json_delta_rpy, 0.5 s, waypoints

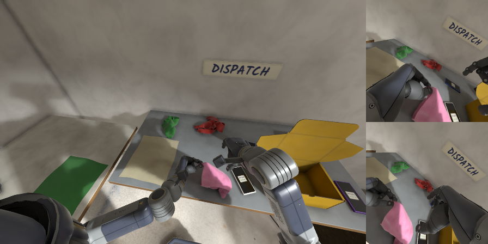R 433 -101 236, 17 7 -98, 97 17 18, 52, tips 15 0 124, 15 92 126, 6 43 75, -10 40 66, -21 39 59. L 427 -7 163, 47 -77 -43, -86 -52 -1, 0, tips 14 -39 125, 16 -53 126, 7 -45 63, -10 -43 56, -22 -42 51. Base. Head 10 42. Camera 115 15 684, 73 13 -67, 17 -98 0

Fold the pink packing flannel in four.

{"right": {"position": {"x": 0.9, "y": -37.2, "z": 6.3}, "rotation": {"roll": 7.6, "pitch": 0.9, "yaw": 0.0}, "grip": 0.23, "thumb": {"thumb_x": -0.1, "thumb_y": 21.7, "thumb_z": 0.0}, "index": {"index_x": 0.0, "index_y": -20.9, "index_z": -0.4}, "middle": {"middle_x": 0.6, "middle_y": -0.6, "middle_z": 0.4}, "ring": {"ring_x": 0.0, "ring_y": -0.2, "ring_z": -0.2}, "little": {"little_x": 0.1, "little_y": -0.6, "little_z": 0.4}}, "left": {"position": {"x": 5.0, "y": 19.1, "z": 18.8}, "rotation": {"roll": 3.3, "pitch": -1.1, "yaw": -5.5}, "thumb": {"thumb_x": 1.5, "thumb_y": -15.0, "thumb_z": -4.8}, "index": {"index_x": 2.3, "index_y": 14.7, "index_z": -5.6}, "middle": {"middle_x": 0.0, "middle_y": 0.0, "middle_z": -0.1}, "ring": {"ring_x": -0.2, "ring_y": 0.3, "ring_z": 0.1}, "little": {"little_x": 0.4, "little_y": 0.0, "little_z": 0.1}}}
